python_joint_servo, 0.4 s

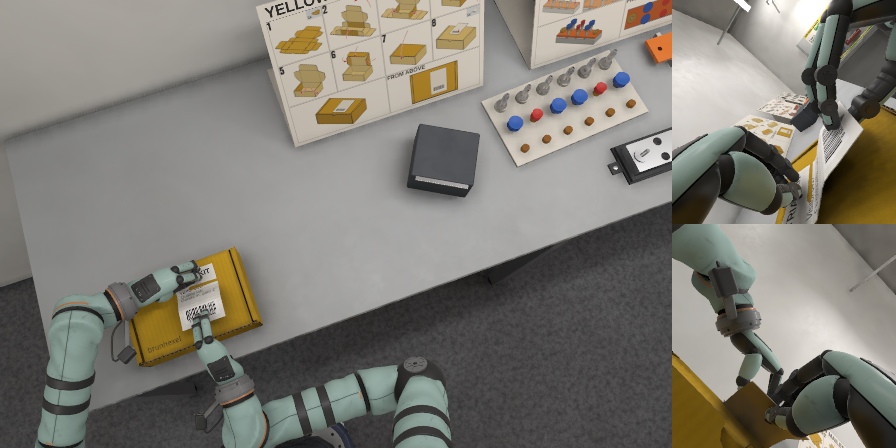R joints 39 29 -75 118 -29 -103 119, 450 -28 953, 89 6 -46, 46 4 89, 0, tips 13 34 104, 18 45 105, 3 45 105. L joints 41 13 -18 87 91 -72 -24, 528 -27 935, 14 -49 -86, -25 83 -51, 1, tips 13 -34 104, 18 -47 105, 4 -47 105. Torso joints 260. Base. Camera 271 -212 1932, 26 -9 -96, -32 -95 0
right.servo_j([0.687, 0.512, -1.307, 2.055, -0.505, -1.789, 2.069])
right.gripper.move(0.000)
right.move_thumb(0.013, 0.034, 0.104)
right.move_index(0.018, 0.045, 0.105)
right.move_middle(0.003, 0.045, 0.105)
left.servo_j([0.719, 0.234, -0.317, 1.512, 1.584, -1.264, -0.425])
left.gripper.move(0.001)
left.move_thumb(0.013, -0.034, 0.104)
left.move_index(0.018, -0.047, 0.105)
left.move_middle(0.004, -0.047, 0.105)
torso.move(0.260)
base.move(0.000, 0.000, 0.000)

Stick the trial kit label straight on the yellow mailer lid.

right.servo_j([0.684, 0.498, -1.193, 2.157, -0.225, -1.811, 1.907])
right.gripper.move(0.017)
right.move_thumb(0.013, 0.022, 0.104)
right.move_index(0.018, 0.055, 0.106)
right.move_middle(0.003, 0.056, 0.105)
left.servo_j([0.716, 0.233, -0.319, 1.506, 1.582, -1.264, -0.432])
left.gripper.move(0.020)
left.move_thumb(0.013, -0.015, 0.107)
